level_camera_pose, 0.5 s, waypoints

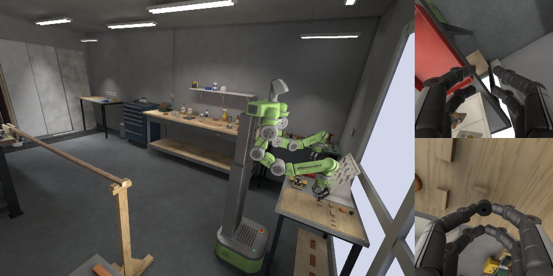R 826 708 1063, 7 99 12, -98 5 17, 17, tips 18 -16 146, 18 18 147, -18 7 143, -18 -5 143. L 1081 669 1581, -1 100 0, 89 1 46, 26, tips 18 21 146, 18 -21 147, -18 -21 147, -18 21 147. Base. Camera 766, 3 32 95, 100 -8 0
R707677516507599512402505517017t500500500i500500500m500500500r500500500 L770667645499600500589501546026t500500500i500500500m500500500r500500500 B500500500

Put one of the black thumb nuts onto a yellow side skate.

R702676512507599512400506503003t500510496i500486495m500496498r500504498 L770667645500600500589500546026
